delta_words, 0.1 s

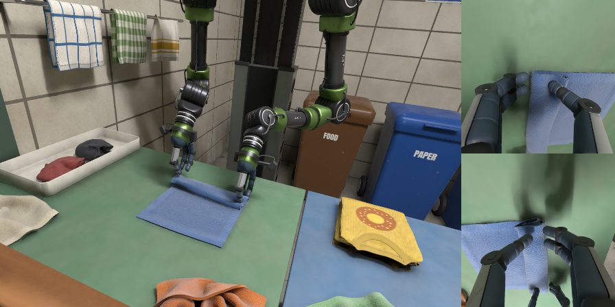R -124 413 739, -1 100 -3, 36 3 93, 16, tips 0 -17 145, 12 16 146, -12 16 147. L 73 450 662, -6 99 -15, -35 -16 -92, 31, tips 0 25 146, 12 -23 146, -12 -23 146. Base. Camera 1273, 4 43 90, 100 -8 0

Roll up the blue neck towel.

R down 2 tipnear 1 open 2t500498500i500502500m500503500 L down 1 tipaway 0 open 1t500500499i500500500m500500500 B500500500
